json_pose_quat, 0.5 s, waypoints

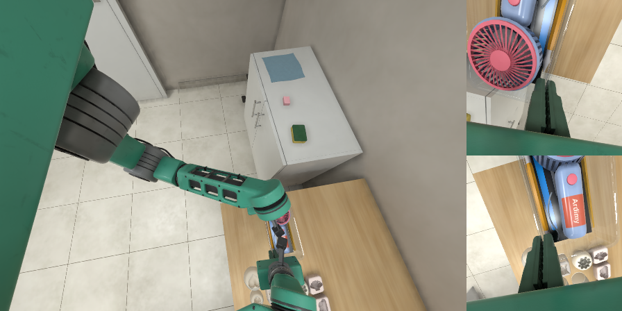R 322 -68 191, 11 22 -97, 99 0 11, 2. L 323 77 187, 11 -4 -99, -99 0 -11, 2. Base. Camera 208 55 816, 5 36 -93, 99 -14 0
{"right": {"position": [0.322, -0.068, 0.191], "rotation": [0.039, -0.699, -0.704, -0.120], "gripper": 0.002}, "left": {"position": [0.323, 0.077, 0.187], "rotation": [0.026, -0.704, 0.708, -0.053], "gripper": 0.002}, "base": [0.000, 0.000, 0.000]}

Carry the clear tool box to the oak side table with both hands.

{"right": {"position": [0.313, -0.055, 0.072], "rotation": [0.041, -0.687, -0.715, -0.119], "gripper": 0.000}, "left": {"position": [0.310, 0.090, 0.069], "rotation": [0.028, -0.715, 0.697, -0.054], "gripper": 0.000}}
